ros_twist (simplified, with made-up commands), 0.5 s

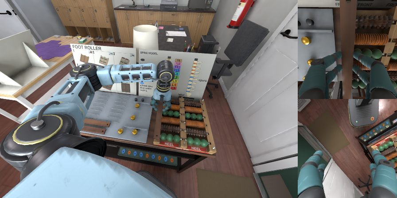R 316 -302 263, 0 0 -100, 16 99 0, 112, tips 19 -66 131, 19 66 131, -19 66 131, -19 -66 131. L 442 180 93, -1 0 -100, 41 -91 -1, 22, tips 19 19 130, 19 -19 131, -19 -19 131, -19 19 131. Base. Head 33 49. Camera 119 42 550, 55 36 -75, 55 -84 0

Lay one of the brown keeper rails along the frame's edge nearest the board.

right_twist: {linear: {x: -0.001, y: 0.000, z: 0.000}, angular: {x: 0.00, y: 0.00, z: 0.00}}
right_gripper: {position: 0.112}
right_thumb: {thumb_x: 0.000, thumb_y: 0.000, thumb_z: 0.000}
right_index: {index_x: 0.000, index_y: 0.000, index_z: 0.000}
right_middle: {middle_x: 0.000, middle_y: 0.000, middle_z: 0.000}
right_ring: {ring_x: 0.000, ring_y: 0.000, ring_z: 0.000}
left_twist: {linear: {x: 0.001, y: 0.000, z: -0.005}, angular: {x: 0.00, y: 0.00, z: 0.00}}
left_gripper: {position: 0.007}
left_thumb: {thumb_x: 0.000, thumb_y: 0.000, thumb_z: 0.000}
left_index: {index_x: 0.000, index_y: 0.000, index_z: 0.000}
left_middle: {middle_x: 0.000, middle_y: 0.000, middle_z: 0.000}
left_ring: {ring_x: 0.000, ring_y: 0.000, ring_z: 0.000}
cmd_vel: {linear: {x: 0.000, y: 0.000}, angular: {z: 0.000}}
head: {pan: 0.00, tilt: 0.00}
